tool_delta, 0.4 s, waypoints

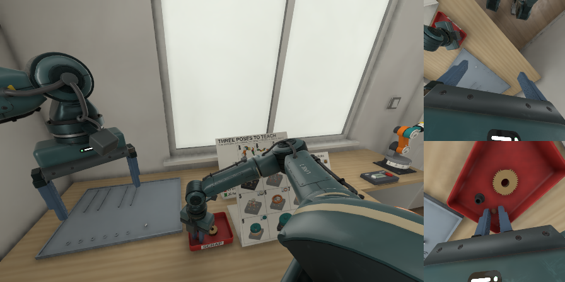R -50 551 378, 0 100 0, 89 0 -45, 19. L -210 216 234, 0 100 0, -74 0 -68, 110. Base. Camera 572, 0 40 91, 100 0 0

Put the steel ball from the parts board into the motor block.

R498491457500500507508 L500500500 B500500500
